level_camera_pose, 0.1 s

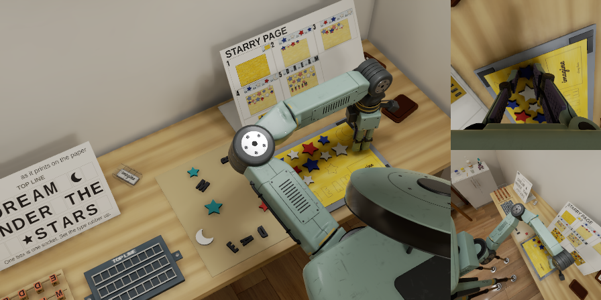R 310 1259 958, 0 100 0, 14 0 -99, 28. Base. Camera 2147, -4 80 60, 100 5 0
R578815490500600500514500401028 B500500500

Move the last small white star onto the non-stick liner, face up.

R578816489500600500514500401028
